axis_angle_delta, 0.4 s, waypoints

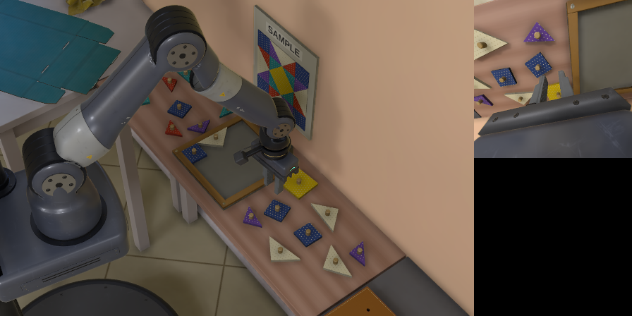R 524 -65 61, 0 0 -100, -28 96 0, 24. Base. Camera -40 -1082 1496, 28 59 -76, 90 -43 -1

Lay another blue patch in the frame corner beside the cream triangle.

position: 2.4 -12.8 -1.1; rotation: -0.02 0.00 1.00 28.5
